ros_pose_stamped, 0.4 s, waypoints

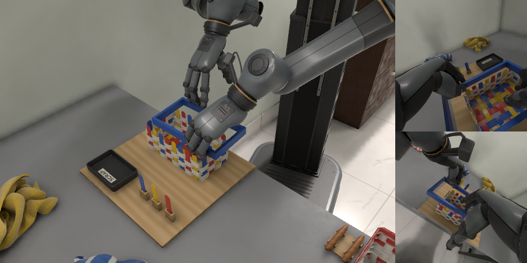R 468 -144 172, -4 14 -99, 97 -24 -7, 96, tips 17 -13 122, 29 106 123, 6 99 125, -18 103 122. L 620 -111 132, -8 -34 -94, -94 34 -5, 0, tips 17 -43 122, 25 -60 125, 6 -59 124, -13 -57 121. Camera 1142 182 657, -67 -38 -64, -46 89 -4
right_pose: {position: {x: 0.4678, y: -0.1441, z: 0.1722}, orientation: {x: -0.787, y: -0.613, z: -0.026, w: 0.068}}
right_gripper: {position: 0.0960}
right_thumb: {thumb_x: 0.0169, thumb_y: -0.0128, thumb_z: 0.1219}
right_index: {index_x: 0.0291, index_y: 0.1060, index_z: 0.1235}
right_middle: {middle_x: 0.0056, middle_y: 0.0987, middle_z: 0.1248}
right_ring: {ring_x: -0.0176, ring_y: 0.1026, ring_z: 0.1219}
left_pose: {position: {x: 0.6201, y: -0.1113, z: 0.1324}, orientation: {x: 0.562, y: -0.808, z: 0.120, w: 0.131}}
left_gripper: {position: 0.0004}
left_thumb: {thumb_x: 0.0173, thumb_y: -0.0425, thumb_z: 0.1224}
left_index: {index_x: 0.0247, index_y: -0.0601, index_z: 0.1246}
left_middle: {middle_x: 0.0056, middle_y: -0.0587, middle_z: 0.1238}
left_ring: {ring_x: -0.0135, ring_y: -0.0569, ring_z: 0.1208}

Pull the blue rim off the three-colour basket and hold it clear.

right_gripper: {position: 0.0708}
right_thumb: {thumb_x: 0.0168, thumb_y: -0.0127, thumb_z: 0.1219}
right_index: {index_x: 0.0291, index_y: 0.1050, index_z: 0.1235}
right_middle: {middle_x: 0.0056, middle_y: 0.0439, middle_z: 0.0753}
right_ring: {ring_x: -0.0128, ring_y: 0.0391, ring_z: 0.0698}
left_pose: {position: {x: 0.6200, y: -0.1114, z: 0.1325}, orientation: {x: 0.562, y: -0.808, z: 0.120, w: 0.131}}
left_gripper: {position: 0.0000}
left_thumb: {thumb_x: 0.0236, thumb_y: -0.0786, thumb_z: 0.1003}
left_index: {index_x: 0.0228, index_y: -0.0339, index_z: 0.1121}
left_middle: {middle_x: 0.0056, middle_y: -0.0458, middle_z: 0.1176}
left_ring: {ring_x: -0.0135, ring_y: -0.0514, ring_z: 0.1188}
